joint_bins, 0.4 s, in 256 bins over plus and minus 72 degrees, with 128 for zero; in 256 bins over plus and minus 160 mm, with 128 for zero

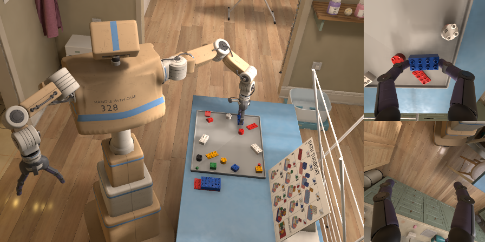R joints 132 -11 116 86 78 42 111, 406 -393 368, 0 0 -100, 0 100 0, 126, tips 0 -74 146, 0 74 147. L joints 89 115 -123 79 -57 7 31, 33 691 58, 0 0 -100, -90 43 0, 57, tips 0 37 146, 0 -37 146. Torso joints 609. Base. Camera 1354 -311 1431, -68 33 -66, 40 92 5

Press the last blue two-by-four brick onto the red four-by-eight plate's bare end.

128 128 128 128 128 128 128 255 128 128 128 128 128 128 132 129 139 168 113 107 161 86 128 130 129 128 125 129 128 128 128 128
